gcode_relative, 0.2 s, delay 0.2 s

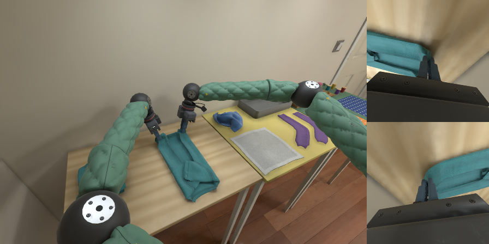R 917 -105 887, -2 28 -96, -96 26 9, 4. L 952 26 888, -16 -23 -96, 96 -26 -10, 4. Base. Camera 384 352 1464, 61 -52 -60, -65 -76 1

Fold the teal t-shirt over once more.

T1 G91 G1 X-10.2 Y3.2 Z17.5 A-0.4 B-1.3 C0.0 S2.8
T2 G91 G1 X-8.9 Y2.8 Z16.8 A-0.1 B-1.3 C0.0 S3.2
